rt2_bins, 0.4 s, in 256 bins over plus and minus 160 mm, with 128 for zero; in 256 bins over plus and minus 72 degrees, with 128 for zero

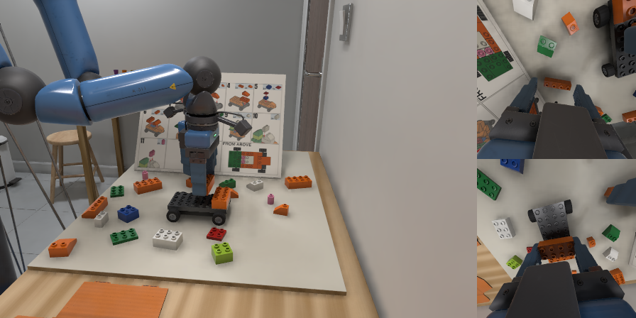R 540 22 86, 0 0 -100, -5 100 0, 63. L 484 168 63, 2 0 -100, -46 -89 -1, 74. Base. Camera 743 -614 396, -18 92 -36, 98 20 1

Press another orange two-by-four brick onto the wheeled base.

0 132 128 126 128 128 132 111 126 126 125 128 129 129 55 128 128 128
